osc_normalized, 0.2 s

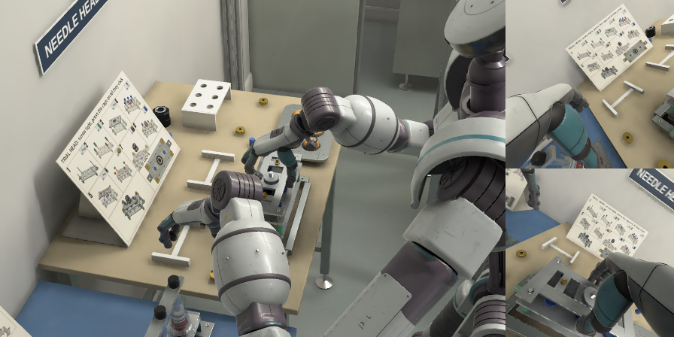R 524 -141 130, 1 3 -100, 100 10 1, 75, tips 21 9 153, 30 104 155, 6 105 154. L 588 174 164, 0 1 -100, -100 7 0, 119, tips 22 14 152, 30 -130 153, 6 -130 155. Base. Camera 41 1201 1349, 28 -72 -64, -94 -35 -3

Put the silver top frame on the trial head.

[0.001, 0.000, -0.030, 0.000, 0.000, 0.000, -0.01, 0.000, 0.000, 0.000, 0.000, 0.000, 0.000, 0.000, 0.000, 0.000, 0.000, 0.000, 0.000, 0.000, 0.000, 0.000, -1.00, 0.000, 0.000, 0.000, 0.000, 0.000, 0.000, 0.000, 0.000, 0.000, 0.000, 0.000, 0.000]
